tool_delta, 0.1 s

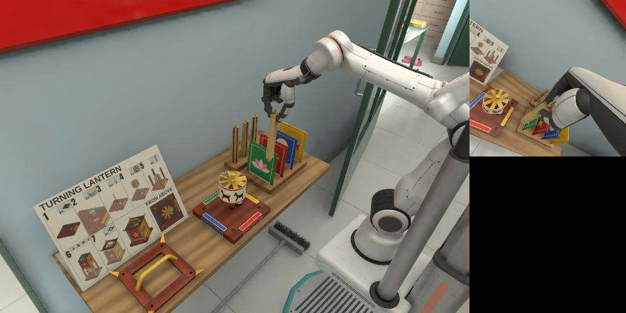R 146 548 945, -4 100 5, -71 -7 70, 5, tips 21 47 176, 23 82 177, 10 64 89, -15 61 80, -31 60 72. Base. Camera 948, 2 61 79, 100 -3 0

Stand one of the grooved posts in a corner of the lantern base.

R550478510502501500495t502514496i501487496m500500500r500500500l501499500 B500500500
